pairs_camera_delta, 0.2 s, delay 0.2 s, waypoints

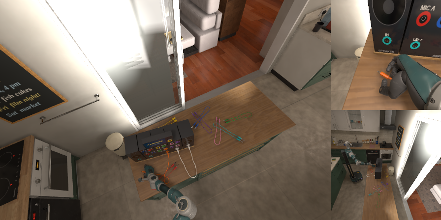R -185 542 1313, -43 50 75, -5 -85 53, 13, tips 17 27 106, 17 67 108, 6 44 74, -10 40 66, -21 39 60. Base. Camera 2213, -14 -52 -84

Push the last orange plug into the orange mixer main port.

position x=+1 y=+4 z=+5 grip=+1 thumb thumb_x=+0 thumb_y=-1 thumb_z=+1 index index_x=+0 index_y=+0 index_z=+0 middle middle_x=+0 middle_y=+0 middle_z=+0 ring ring_x=+0 ring_y=+0 ring_z=+0 little little_x=+0 little_y=+0 little_z=+0 | base forward=+0 left=+0 turn_left=+0.0
